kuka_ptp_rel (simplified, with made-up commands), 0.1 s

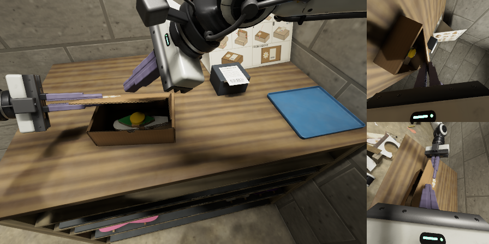R joints 115 29 -99 113 -83 40 -25, 438 90 1043, 27 68 -69, 84 19 51, 0. L joints 50 75 -61 99 157 -48 35, 493 207 959, 31 -92 -25, 59 -2 81, 8. Torso joints 299. Base. Head -3 50. Camera 147 -4 1264, 64 -3 -77, -5 -100 0

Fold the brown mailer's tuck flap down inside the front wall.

R: PTP_REL {A1 -0.13, A2 -3.75, A3 -0.24, A4 -2.07, A5 -1.64, A6 -0.58, A7 2.58}
L: PTP_REL {A1 -0.13, A2 0.02, A3 -0.02, A4 0.04, A5 0.06, A6 0.07, A7 -0.17}
L: GRIP(4.7)
